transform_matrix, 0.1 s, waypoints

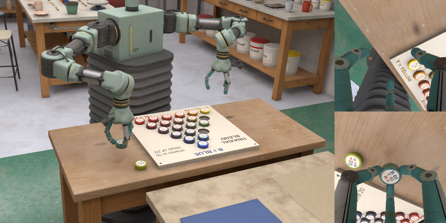R 473 -414 74, 0 0 -100, -96 29 0, 40, tips 0 -28 146, 25 15 146, -24 13 145. L 407 234 115, 0 0 -100, 94 -34 0, 91, tips 0 54 147, 46 -27 147, -47 -27 146. Base. Camera 1593 -1273 853, -65 63 -42, 69 73 4
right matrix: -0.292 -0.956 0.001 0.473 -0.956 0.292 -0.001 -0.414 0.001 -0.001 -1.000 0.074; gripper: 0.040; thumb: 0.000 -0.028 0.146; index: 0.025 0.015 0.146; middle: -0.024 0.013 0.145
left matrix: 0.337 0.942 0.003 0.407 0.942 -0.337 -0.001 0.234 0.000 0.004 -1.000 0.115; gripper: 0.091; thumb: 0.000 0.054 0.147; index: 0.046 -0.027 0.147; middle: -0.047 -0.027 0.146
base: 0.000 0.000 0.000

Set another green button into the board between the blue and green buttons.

right matrix: 0.157 -0.988 0.000 0.488 -0.988 -0.157 0.000 -0.328 0.000 0.000 -1.000 0.076; gripper: 0.025; thumb: 0.000 -0.014 0.141; index: 0.009 0.003 0.138; middle: -0.009 0.005 0.139
left matrix: 0.342 0.940 0.001 0.410 0.940 -0.342 0.000 0.283 0.000 0.001 -1.000 0.124; middle: -0.047 -0.026 0.147
base: 0.000 -0.001 0.001
